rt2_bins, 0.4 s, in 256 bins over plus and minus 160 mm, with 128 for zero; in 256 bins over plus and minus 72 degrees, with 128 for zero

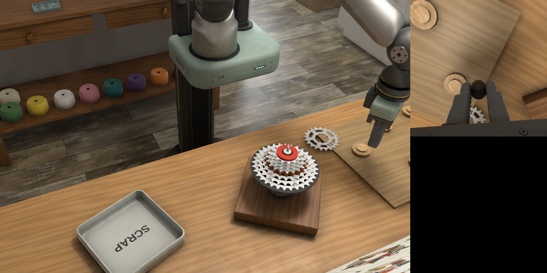R 651 107 101, 0 0 -100, 52 -85 0, 19. Base. Camera 1123 -512 711, -68 30 -66, 41 91 0

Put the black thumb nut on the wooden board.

0 129 185 89 128 128 86 255 128 128 128
